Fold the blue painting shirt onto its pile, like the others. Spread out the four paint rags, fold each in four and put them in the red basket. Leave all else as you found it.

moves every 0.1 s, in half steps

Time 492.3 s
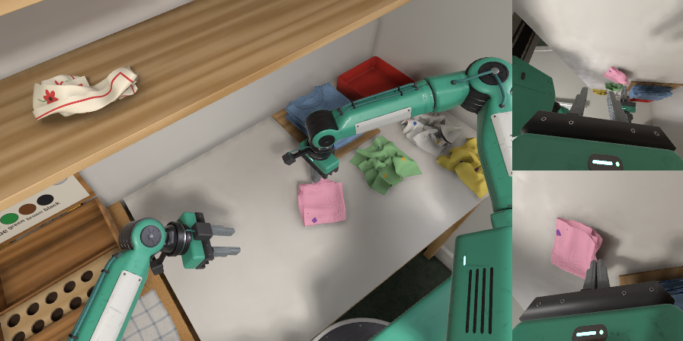C554 R529713396500600501442499582001e620641404 L476685336574563523471499596038e415659233

R519434482505486497500 L521498505505496489500
R522434479507484495500 L521498505505494489500
R524434478508484497500 L521500505504494488500
R524434478508484497500 L521500505504494488500
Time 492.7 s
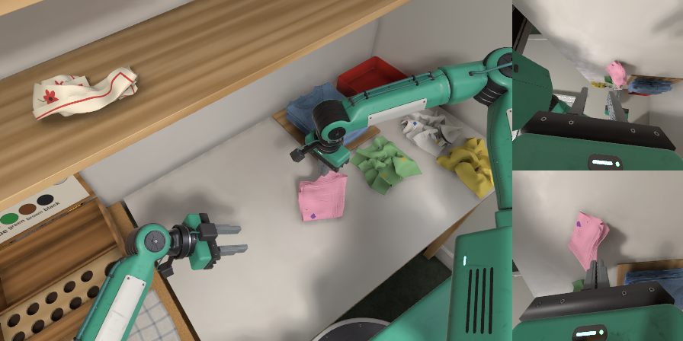C554 R532700392502600505434498575001e623633402 L480685337577557527468499595038e414661232

R525434480507484495500 L521498505505494489500
R524434483507486495500e515462482 L521498505505496489500
R523436484507486495500e513462481 L521500505505496489500e500502500
R521434488505482494500e509464481 L521500505505494489500
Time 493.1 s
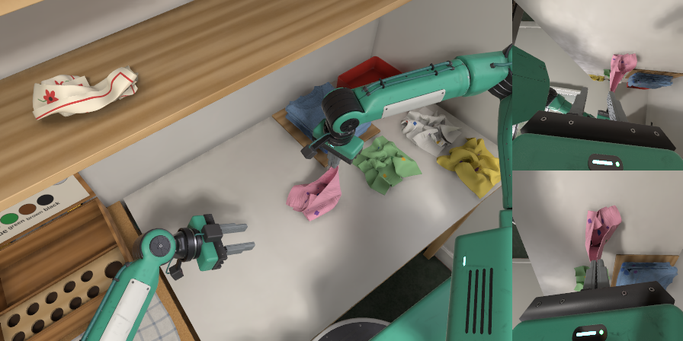C554 R537684388505599511425496566001e627625398 L484684339581549533463499593038e414662231

R519432489504478492500 L521498505505494489500
R517430493506476491500 L521500505505494489500
R517432493507476490500 L521500505505494489500
R518432495507474490500 L521500505504496488500
